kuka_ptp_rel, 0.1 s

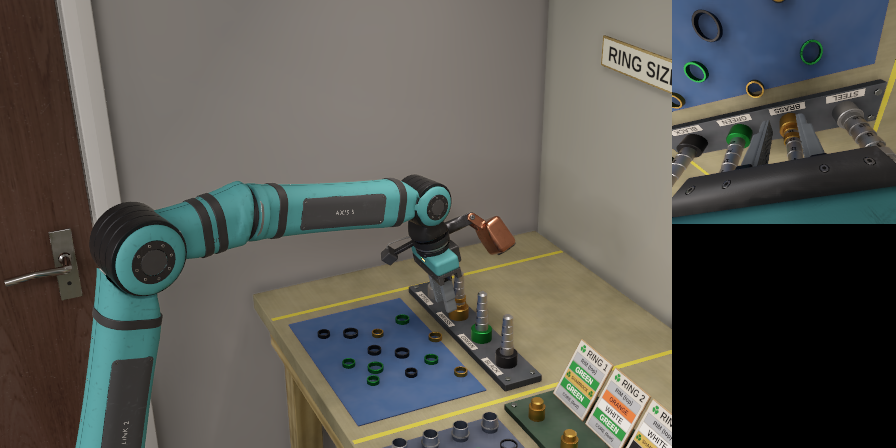R joints -14 9 93 -3 65 13, 777 170 59, 21 0 -98, -3 100 0, 34. Camera 71 -1310 999, 29 86 -43, 94 -33 -4

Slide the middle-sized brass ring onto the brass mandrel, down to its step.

PTP_REL {A1 0.55, A2 -0.66, A3 1.61, A4 0.11, A5 -0.95, A6 -0.54}
